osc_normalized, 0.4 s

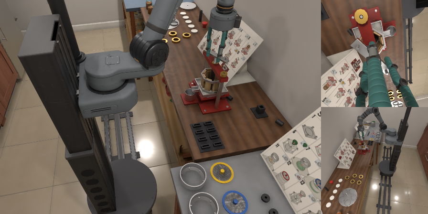R 540 133 1059, 0 0 -100, -89 -46 0, 52. Base. Camera 108 -682 1648, 15 68 -72, 98 -22 -1

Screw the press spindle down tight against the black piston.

[0.000, 0.000, -0.002, 0.000, 0.000, 0.000, 0.57, 0.000, 0.000, 0.000]
